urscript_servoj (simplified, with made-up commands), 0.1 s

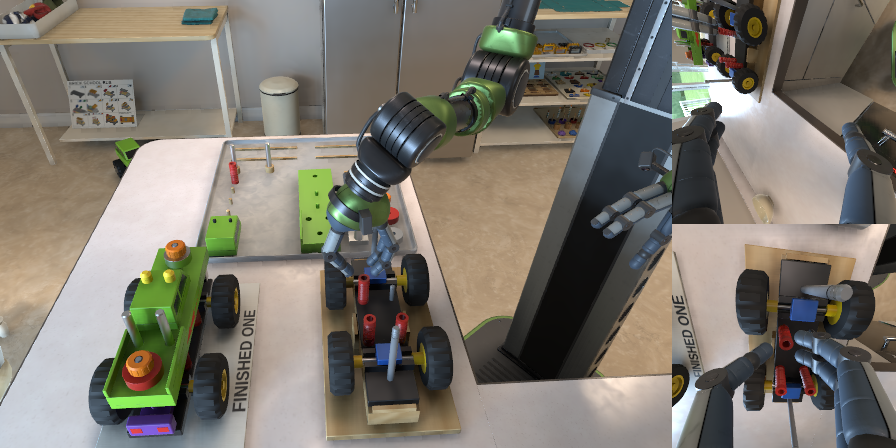R joints -16 16 89 -24 -77 -139, 594 -111 1048, -6 3 -100, -90 43 7, 23, tips 0 -21 145, 12 20 147, -12 19 146. L joints -21 -40 145 0 -100 1, 298 141 1100, 65 -24 -72, -68 25 -69, 126, tips 0 75 145, 12 -74 147, -12 -74 147. Torso joints 831. Base. Camera 965 287 1567, -49 -61 -63, -78 63 0
right: servoj([-0.2805, 0.2825, 1.5527, -0.4115, -1.3507, -2.4254])
right: rq_move(208)
right: set_thumb([0.000, -0.021, 0.145])
right: set_index([0.012, 0.020, 0.147])
right: set_middle([-0.012, 0.019, 0.146])
left: servoj([-0.3608, -0.7055, 2.5234, -0.0026, -1.7472, 0.0110])
left: rq_move(0)
left: set_thumb([0.000, 0.075, 0.145])
left: set_index([0.012, -0.074, 0.147])
left: set_middle([-0.012, -0.074, 0.147])
set_torso([0.831])
set_base([0.000, 0.000, 0.0000])

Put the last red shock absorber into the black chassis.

right: servoj([-0.2055, 0.2740, 1.6698, -0.4015, -1.4495, -2.4740])
right: rq_move(203)
right: set_index([0.012, 0.021, 0.146])
right: set_middle([-0.012, 0.020, 0.146])
left: servoj([-0.3632, -0.7050, 2.5234, -0.0030, -1.7481, 0.0133])
set_base([0.000, 0.000, -0.0006])
